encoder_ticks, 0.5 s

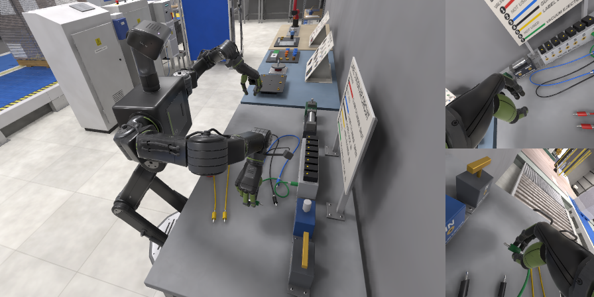R joints 107 26 -121 104 -82 102 -3, 415 -205 86, 0 -1 -100, -27 -96 1, 9, tips 16 34 124, 24 59 126, 6 57 125, -10 43 56, -22 41 51. L joints 86 85 -54 138 83 -91 55, 352 309 254, 0 -1 -100, -100 -6 0, 24, tips 15 -28 124, 24 -66 126, 6 -67 125, -10 -40 66, -22 -39 60. Torso joints 419. Base. Camera 471 -752 749, -20 76 -61, 98 20 -8
3265,2349,677,3230,1118,3213,2016,9,16,34,124,24,59,126,6,57,125,-10,43,56,-22,41,51,3027,3019,1435,3616,2996,1018,2668,24,15,-28,124,24,-66,126,6,-67,125,-10,-40,66,-22,-39,60,419,0,0,2048

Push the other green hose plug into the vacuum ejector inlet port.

3275,2356,672,3284,1064,3202,1958,0,15,51,119,22,49,122,6,52,122,-10,43,56,-21,41,52,3027,3018,1435,3616,2995,1018,2668,24,15,-27,124,23,-66,125,6,-67,125,-10,-40,66,-20,-39,60,419,0,0,2048
